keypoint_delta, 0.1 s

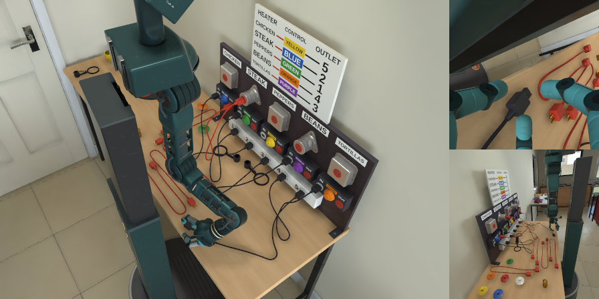R -122 1247 750, -65 57 51, 31 -41 86, 40, tips 0 -29 153, 25 14 152, -24 14 152. Base. Camera 1308, 1 73 68, 100 -1 0

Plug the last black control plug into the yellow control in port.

R498508525503500506502504498t500500500i500500500m500500500
